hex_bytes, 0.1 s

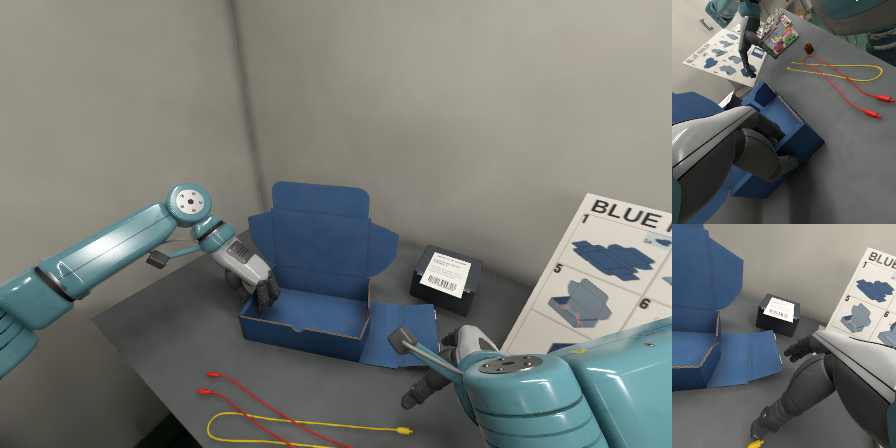R 137 376 219, -29 92 27, 71 2 70, 96, tips 15 -13 123, 21 106 124, 4 106 125. L -156 407 365, 1 100 1, -96 0 27, 3, tips 16 -38 123, 23 -56 125, 4 -56 124. Base. Head 8 31. Camera 1245, 0 52 85, 100 0 0

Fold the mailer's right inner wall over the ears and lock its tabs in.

7A380C8777F384A87F000800800800800800800800800800800800800800800800FFF800800800800800800800800800800800800800800
